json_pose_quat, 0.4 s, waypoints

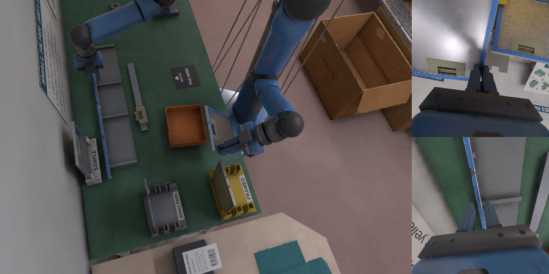R 668 -91 60, 5 0 -100, -100 7 -5, 24. L 338 428 241, 77 -14 -62, 14 99 -5, 9. Base. Camera 600 696 1082, -24 -35 -90, -93 35 12
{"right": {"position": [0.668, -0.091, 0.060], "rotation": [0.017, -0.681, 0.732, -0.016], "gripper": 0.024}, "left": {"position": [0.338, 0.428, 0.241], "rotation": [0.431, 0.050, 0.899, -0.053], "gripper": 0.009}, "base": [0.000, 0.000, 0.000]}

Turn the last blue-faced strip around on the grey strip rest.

{"right": {"position": [0.674, -0.092, 0.053], "rotation": [0.017, -0.679, 0.734, -0.020]}, "left": {"position": [0.312, 0.528, 0.240], "rotation": [0.600, 0.032, 0.799, -0.032], "gripper": 0.000}}
